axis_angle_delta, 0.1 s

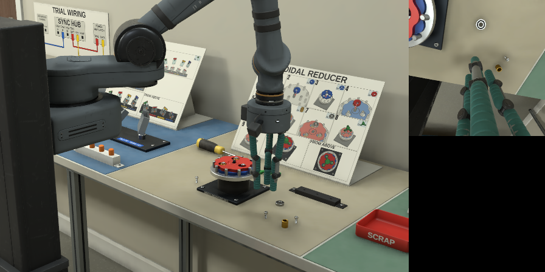R 424 -262 87, 0 0 -100, 87 -50 0, 28. Base. Camera -650 -1079 655, 69 65 -32, 69 -72 1

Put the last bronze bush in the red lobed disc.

position: -1.1 -5.0 -2.4; rotation: -0.06 -0.02 1.00 7.4
base: 0.0 0.0 0.0
